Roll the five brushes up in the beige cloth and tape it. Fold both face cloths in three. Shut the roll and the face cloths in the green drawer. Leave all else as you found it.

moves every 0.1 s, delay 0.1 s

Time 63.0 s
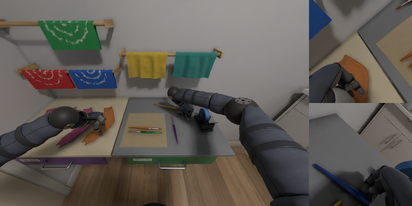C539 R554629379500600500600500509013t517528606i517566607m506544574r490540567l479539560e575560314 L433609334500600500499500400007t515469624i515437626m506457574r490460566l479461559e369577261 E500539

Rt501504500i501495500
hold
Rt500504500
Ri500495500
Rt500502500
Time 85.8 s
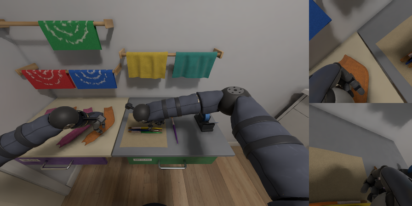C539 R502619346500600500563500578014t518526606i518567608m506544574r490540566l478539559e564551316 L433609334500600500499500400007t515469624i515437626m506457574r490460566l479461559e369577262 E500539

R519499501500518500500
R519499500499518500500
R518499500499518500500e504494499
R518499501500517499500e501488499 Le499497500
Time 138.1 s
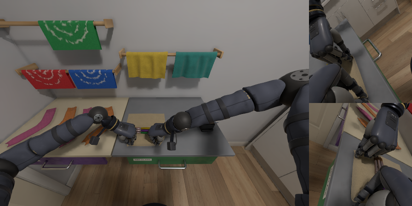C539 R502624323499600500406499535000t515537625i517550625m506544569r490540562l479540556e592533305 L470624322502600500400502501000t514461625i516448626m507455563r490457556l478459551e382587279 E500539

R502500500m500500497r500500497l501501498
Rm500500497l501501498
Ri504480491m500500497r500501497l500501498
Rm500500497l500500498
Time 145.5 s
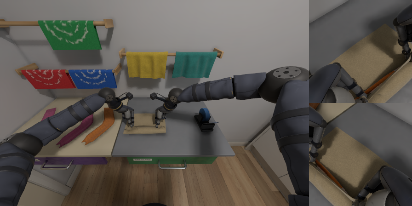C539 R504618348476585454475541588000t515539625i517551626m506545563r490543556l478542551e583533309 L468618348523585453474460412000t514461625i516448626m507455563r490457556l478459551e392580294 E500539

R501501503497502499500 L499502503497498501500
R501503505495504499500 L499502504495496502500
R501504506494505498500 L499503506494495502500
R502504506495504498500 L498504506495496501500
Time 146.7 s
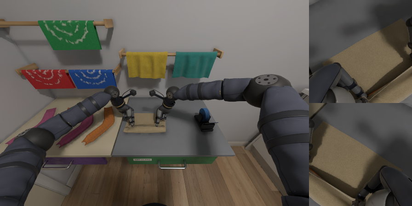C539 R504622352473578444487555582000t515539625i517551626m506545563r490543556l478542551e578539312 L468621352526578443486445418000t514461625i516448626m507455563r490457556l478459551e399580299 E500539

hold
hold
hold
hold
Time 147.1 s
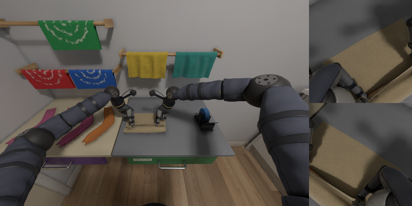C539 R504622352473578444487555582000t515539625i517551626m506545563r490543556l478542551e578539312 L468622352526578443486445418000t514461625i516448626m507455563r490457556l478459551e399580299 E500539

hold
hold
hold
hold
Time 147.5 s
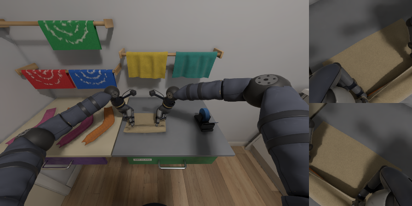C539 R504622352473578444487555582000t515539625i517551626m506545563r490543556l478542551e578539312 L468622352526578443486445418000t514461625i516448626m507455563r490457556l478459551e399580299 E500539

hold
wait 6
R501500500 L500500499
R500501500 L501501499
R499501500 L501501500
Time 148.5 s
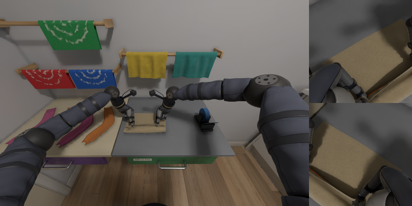C539 R504622352473578444487555582000t515539625i517551626m506545563r490543556l478542551e578539312 L468622352526578443486445418000t514461625i516448626m507455563r490457556l478459551e399580299 E500539

R498501500 L502501500
hold
hold
hold
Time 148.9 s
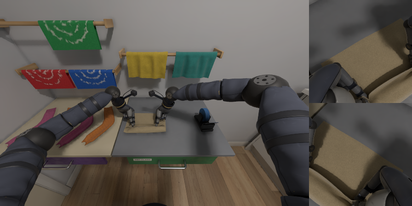C539 R504623352473578444487555582000t515539625i517551626m506545563r490543556l478542551e578539312 L468622352526578443486445418000t514461625i516448626m507455563r490457556l478459551e399580299 E500539

Rt502520492i504481492r500500501 Lt503481493i503518493
Rt501510495i502491496m500499504r500499504l501499503 Lt502490496i501508496m500501504r500501503l500501501
Rt500497498i499508500m500499509r500498508 Lt501503499i498492501m500501509r500503505l501502506
R500500501t500492499i498515501m500501508r500499505l501498507 L500500500t500508499i497486501m499500508r500502509l501502507
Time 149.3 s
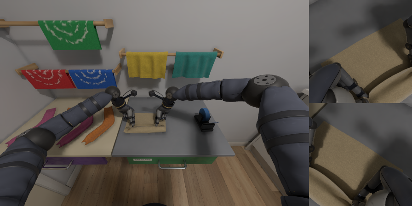C539 R504623352473578444487555582000t516538624i517552625m506544567r490541560l479541553e578539312 L468622352525578443485445418000t514463625i517449625m507456567r490459559l478460553e399580299 E500539

Rt499491500i498513500m500500506l500499504 Lt501508499i498482500m499500506
R500500500m500500502r500500502 Li498488499m500500504r500500504l500500503
Rt500497500i500501499m500500502l500500502 L500500500t500503500i500498499m500500502r500500502l500500502
Rm500500501r500500502 Lm500500501
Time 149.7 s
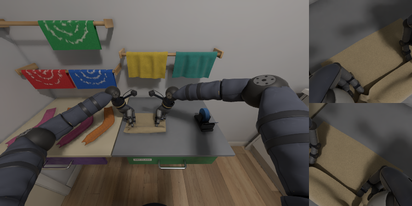C539 R504623352474578444487555582010t515530624i515564625m506544573r490541564l479540558e578539312 L468622352525578443485445418011t515470624i515433626m506456574r490460565l479461559e399580299 E500539

Rr500500502 L500500500
Ri500502500m500499501r500499502
Rt500505499i500497499m500499500r500499501 L500500501t500499500i500501500
R501500501t501510498i501492498m500500497r500500498l500500498
Rt501514496i502487496m500500497r500500497
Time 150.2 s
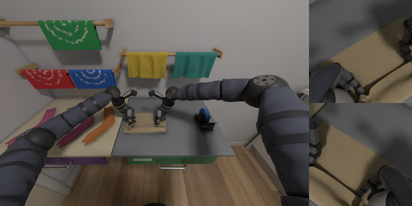C539 R504623352474578444487555582003t515534623i516560624m506544573r490540565l479540559e578540312 L468622353525578443485445418009t515470624i515436626m506456574r490460566l479461560e399581299 E500539

Rt501512497m500500497r500500497l501500497 L499500500
R500500500t499491502i499508502m500500502r500500502l500500502 L499500501
Rt499488503i498511504r500500502l500499502
Rt499488503r500500502l500500502
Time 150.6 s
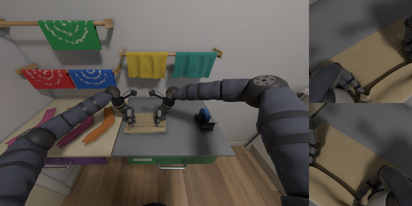C539 R504623353473578444487555582000t516536623i516559624m506544572r490540564l479539558e578540312 L468622353525578443485445418008t515470624i515436626m506456574r490460566l479461560e399580299 E500539

R500500500t499496501i499503501m500500501r500500501l500500501 L500500500
hold
Rt500501500
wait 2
R501498501i500500499 L500498500501500500500
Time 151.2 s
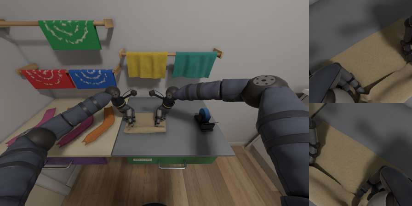C539 R504623353473578444487555582009t515529625i515564625m507544574r490540566l478539559e578540312 L468622353525578443485445418008t515470624i515436626m506456574r490460566l479461560e400580300 E500539

R502496501501500499500i500500499 L499496501502500501500
R502492502503501499500i500500501 L498492502503499501500
R503489501505501499500i500500501 L498489502505499501500
R504487502506501498500 L498487502506499502500
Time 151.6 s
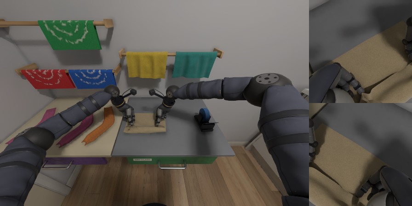C539 R505620353474581447488552585010t515529625i515564626m507544574r490540566l478539559e579536311 L467619354525581447487449415008t515470624i515436626m506456574r490460566l479461560e398579299 E500539

R505487502506500498500 L498488501506499502500
R509489500507498498500 L499490501506499502500
R514490498509496498500 L502491500506499503500
R518491497511494497500 L504493498507499504500
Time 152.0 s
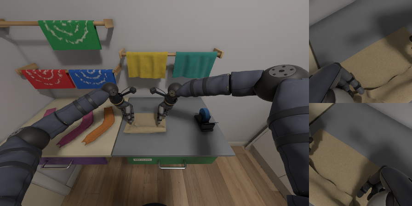C539 R509615354478587456487542590009t515529625i515563626m507544574r490540566l478539559e582530308 L467615355523586455490456411008t515470624i515436626m506456574r490460566l479461560e397577299 E500539

R521492495512492496500e520490489 L505494497508499504500
R521493494512491496500e526497488 L505495497508499504500
R522493495512492497500e527500487 L505495497507499504500
R522493495511492497500e528502486 L506495497507499504500
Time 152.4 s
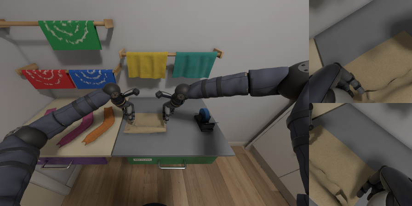C539 R518612352487595471478526594009t515529625i515563626m507544574r490540566l478539559e592527303 L469613354518592466494466406008t515470624i515436626m506456574r490460566l479461560e396576298 E500539

R522492494511492497500e527504486 L506495497508499504500
R522492494512491497500e525502485 L506495497508499504500
R521493494512491496500e526504484 L505495497508499504500
R521494495511492496500e527509483 L505495497507499503500
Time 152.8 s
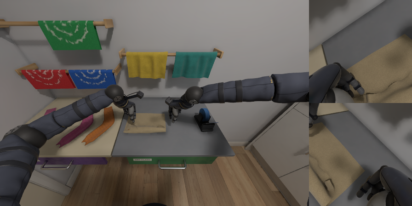C539 R528609351495599487467511594009t515529625i515563626m507544574r490540566l478539559e604529296 L471611353513597478497478403008t515470624i515436626m506456574r490460566l479461560e396575299 E500539

R520495495510493497500 L505496497507499503500
R515495496508494498500 L504497498506499503500
R509496497506496499500 L503498499
R505499499503498499500 L501499499501500501500
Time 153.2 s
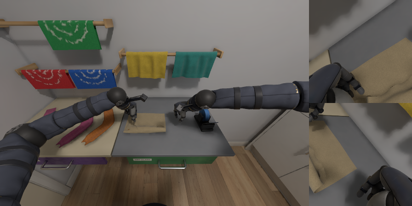C539 R535607349499600499459500591009t515529625i515563626m507544574r490540566l478539559e612531290 L473609353509599486499486401008t515470624i515436626m506456574r490460566l479461560e396575300 E500539

hold
R500500500
hold
hold
Lt500505501i500494501m500500504r500500501
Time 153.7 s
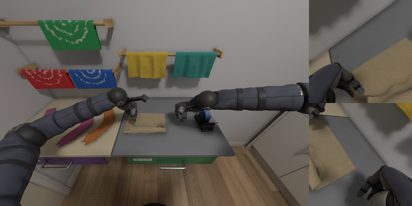C539 R535607349500600500458500591009t515529625i515563626m507544574r490540566l478539559e612531290 L473609352509599486499486401008t515470624i515436626m506456574r490460566l479461560e397575300 E500539

Lt500517503i500483502m499499520r500503512l500501504
Lt500529502i502470501m498478542r498493537l501500525
Lt500532498i505469498m498445544r497460553l497477545
Lt500526496i503479497m499448528r497434539l492442538
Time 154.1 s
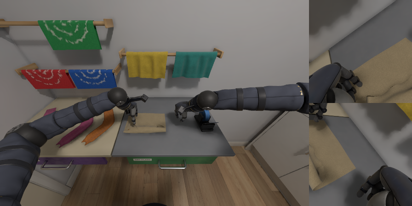C539 R535607349500600500458500591009t515529625i515563626m507544574r490540566l478539559e612531290 L473609352509599486499486401062t515497626i518407627m504434618r488451606l479460588e397575300 E500539

Li504487497m500466507r499444516l492439516
Lm500483500r501471500l496463498
Lr500490498l500487495
Lt500493501i500506501m500504500r500501499l501505502
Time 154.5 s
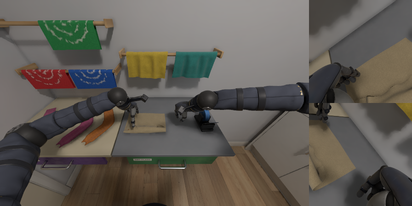C539 R535607349500600500458500591009t515529625i515563626m507544574r490540566l478539559e612531290 L473609352509599486499486401096t515512623i521394624m504395626r487395622l471400605e397575300 E500539

L501500499501500500500t500489501i500512501m500511499r500511499l501505502
L503500498503500500500t500485501i500513501m500511500r500512500
L505501496504500501500t500488500i500512500m500512500r500512500l500508503e501498501
L507502495506500502500t500488500i500512500m500512500r500513500l500512503
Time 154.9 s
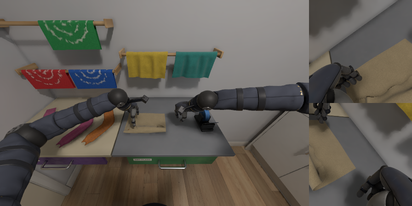C539 R535607349500600500458500591009t515529625i515563626m507544574r490540566l478539559e612531290 L474610352508599489499489401073t515497624i521409626m504409625r487407622l472407607e397575300 E500539

L509502495507500502500t500487500i500511500m500512500r500512500
L509502494506500502500t500489500i500511500m500511500r500512500
L508502494506500502500t500496500i500501500m500501500r500505500l500504500
L508502494506500502500t500501500i500502500m500502500l500501500
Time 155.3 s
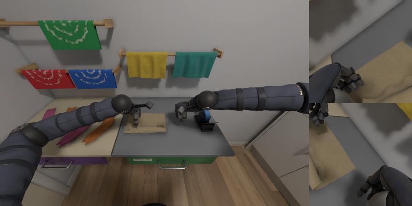C539 R535607349500600500458500591009t515529625i515563626m507544574r490540566l478539559e612531290 L477611350505600499499499400047t515484624i521422626m504422625r487422622l472418610e398576300 E500539

L509502494507500502500t500500499i500502500m500501500r500502500l500504500
L509502494507500502500t500492499i500507499m500504499
L509502494506500502500t500499500i500501500m500501500
L508502494506500501500t500493500i500503500m500502500
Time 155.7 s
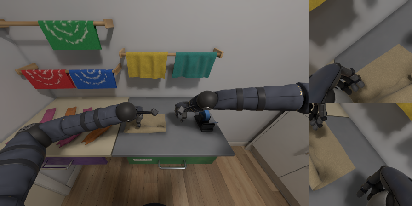C539 R535607349500600500458500591009t515529625i515563626m507544574r490540566l478539559e612531290 L481611348503600508499508400042t515481624i521425625m504423625r487423622l472421610e400577301 E500539

L508502494506500501500t500501500i500499500
L508502494506500502500t500501500m500501500
L507503494506500501500i500499500
L505504495506500500500
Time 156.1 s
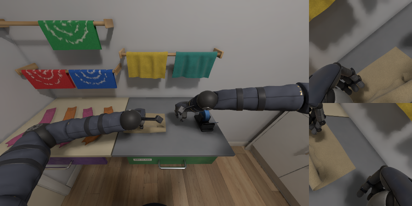C539 R535607349500600500458500591009t515529625i515563626m507544574r490540566l478539559e612531290 L484612345501598518499518402042t515481624i521424625m504424625r487424622l472422610e403580302 E500539

L504505495506500500500
L505506495506500500500
L505506496505500500500
L504505496505500500500
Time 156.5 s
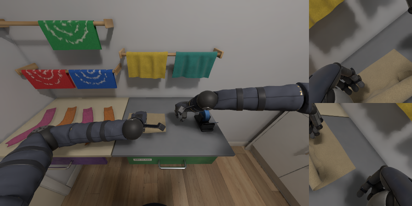C539 R535607349500600500458500591009t515529625i515563626m507544574r490540566l478539559e612531290 L486615344501596527499527404042t515482624i521424625m504424625r487424622l472422610e405582302 E500539

L504505495505500500500e503502501
L504505495505500500500
L503505497504500500500
L502506498502500500500
